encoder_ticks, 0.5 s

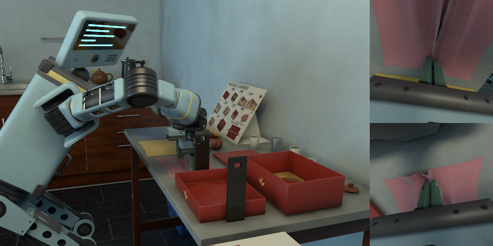R joints -24 138 42 100 111 -62 133, 536 -291 13, 0 0 -100, -100 0 0, 3. L joints 122 -8 -90 62 88 -89 -19, 535 -106 14, 0 0 -100, -100 0 0, 3. Torso joints 301. Base. Camera 141 -1481 479, 28 93 -22, 96 -29 1
1770,3615,2525,3188,3309,1338,3561,3,3436,1953,1024,2759,3051,1030,1829,3,301,0,0,2048

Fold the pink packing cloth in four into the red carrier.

1787,3614,2530,3185,3322,1319,3554,1,3449,1951,1036,2752,3058,1014,1824,1,301,0,0,2048
